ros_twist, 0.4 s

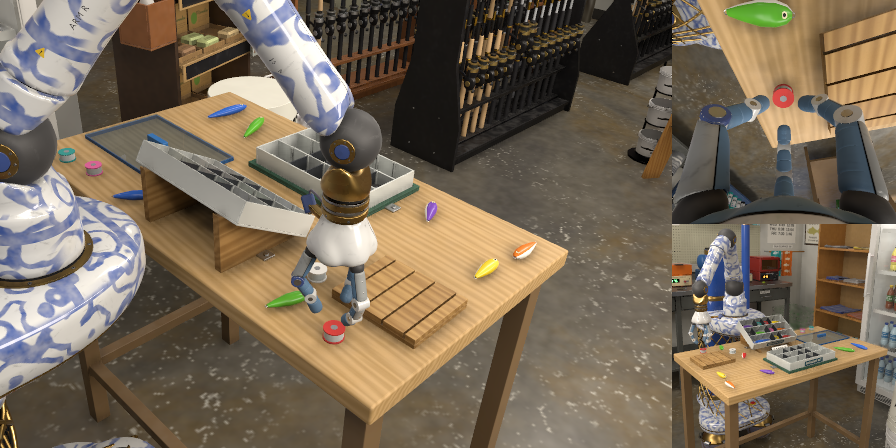R 325 -334 61, 1 1 -100, 70 -71 0, 39, tips 0 -28 147, 23 14 147, -24 14 147. Base. Camera -226 -801 647, 64 56 -53, 68 -73 6

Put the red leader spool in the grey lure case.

twist: {linear: {x: -0.002, y: 0.000, z: -0.065}, angular: {x: 0.00, y: 0.00, z: 0.00}}
gripper: {position: 0.038}
thumb: {thumb_x: 0.000, thumb_y: 0.000, thumb_z: 0.000}
index: {index_x: 0.000, index_y: 0.000, index_z: 0.000}
middle: {middle_x: 0.000, middle_y: 0.000, middle_z: 0.000}
cmd_vel: {linear: {x: 0.000, y: 0.000}, angular: {z: 0.000}}
